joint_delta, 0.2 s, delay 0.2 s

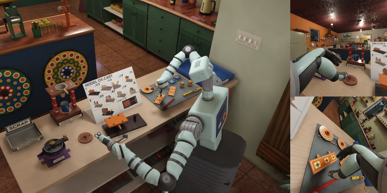R joints 124 55 -123 119 -130 100 -71, 471 -237 905, -9 -9 -99, 52 -85 3, 45, tips 13 12 105, 17 69 105, 3 70 105. L joints -3 68 15 109 83 -18 44, 533 423 979, 61 -60 -52, -79 -42 -44, 30, tips 13 -18 104, 18 -60 105, 3 -60 105. Torso joints 193. Base. Camera -177 1262 2088, 37 -71 -60, -87 -49 4

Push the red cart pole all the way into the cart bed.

R490485510461555573577481t500508500i500490500m500490500 Lt500500500i500500500m500500500 B500500500
